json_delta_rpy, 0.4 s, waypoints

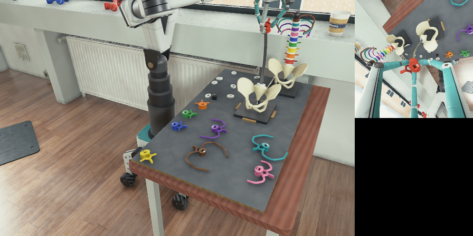R 566 -88 1142, -13 50 -86, -87 -47 -14, 31, tips 0 -21 199, 18 11 199, -20 12 199. Base. Camera 816 -1170 1451, -43 71 -55, 87 50 -4

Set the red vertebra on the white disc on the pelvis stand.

{"arm": {"position": {"x": 1.3, "y": 60.3, "z": -140.0}, "rotation": {"roll": -24.0, "pitch": 2.3, "yaw": 0.3}, "grip": 0.09, "thumb": {"thumb_x": 0.0, "thumb_y": 6.7, "thumb_z": -2.0}, "index": {"index_x": -11.8, "index_y": -5.3, "index_z": -4.0}, "middle": {"middle_x": 10.7, "middle_y": -5.7, "middle_z": -3.6}}}
